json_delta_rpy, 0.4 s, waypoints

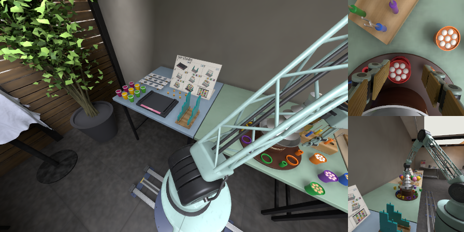R -435 -568 858, 0 -1 -100, -35 94 -1, 68. Base. Camera 21 141 1443, 35 -59 -73, -86 -51 0

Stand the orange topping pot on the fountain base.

{"arm": {"position": {"x": -90.3, "y": 44.9, "z": -1.2}, "rotation": {"roll": 0.4, "pitch": -0.3, "yaw": -15.0}}}
